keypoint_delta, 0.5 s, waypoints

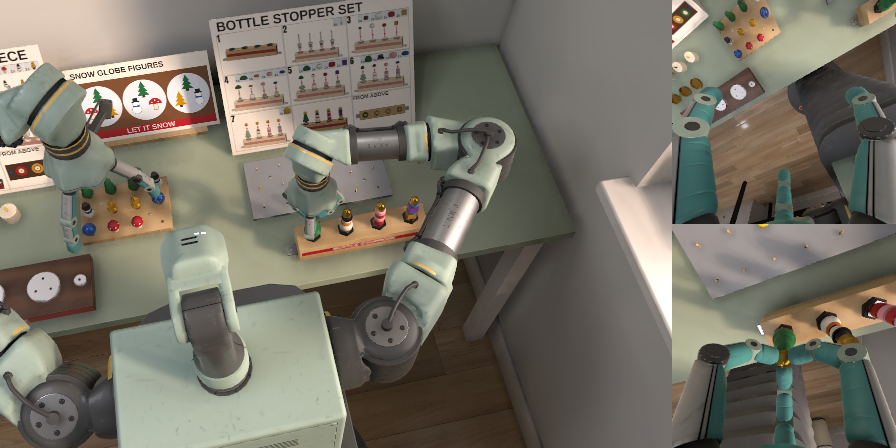R -9 1201 652, 0 100 0, 82 0 -57, 13, tips 0 -15 132, 13 6 131, -12 7 132. L -333 940 540, 0 100 0, 98 0 22, 142, tips 0 82 147, 71 -41 147, -71 -41 147. Base. Camera 1315, 3 88 47, 100 -3 0

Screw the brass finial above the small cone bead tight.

R500500500535500499465500500t500505497i493496496m506494496 L500500500 B500500500
